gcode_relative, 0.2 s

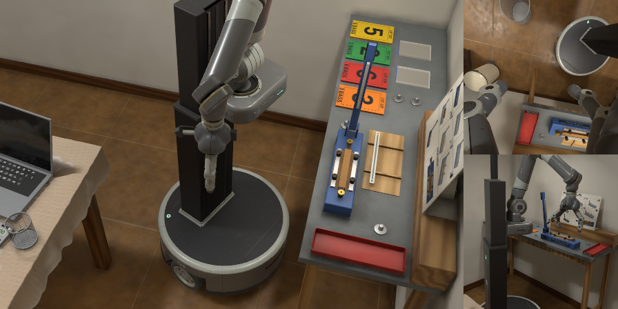R 252 -383 289, 0 -1 -100, -55 83 -1, 104, tips 0 -70 176, 30 125 157, 0 58 178, -30 125 157. Base. Camera 921 -1196 1495, -40 54 -74, 79 61 2

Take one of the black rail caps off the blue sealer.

G91 G1 X23.1 Y33.6 Z-0.6 A0.2 B0.4 C13.4 S86.3
M100 (thumb) 0.0 4.3 -1.0
M100 (middle) 0.0 -7.6 -0.2
